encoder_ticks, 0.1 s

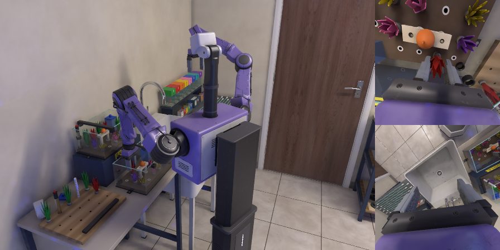R joints 160 37 39 68 77 145 137, 474 -347 538, 0 0 -100, 0 100 0, 94. L joints 128 3 17 100 -19 -38 66, 495 151 64, 0 0 -100, -38 92 0, 35. Torso joints 786. Base. Camera -699 858 929, 66 -63 -41, -70 -72 -1
3869,2467,2491,2819,2928,3702,3605,94,3501,2081,2245,3183,1826,1613,2799,35,786,0,0,2048

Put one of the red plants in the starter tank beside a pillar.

3869,2467,2491,2819,2928,3702,3605,94,3502,2080,2245,3185,1826,1615,2799,50,786,0,0,2048
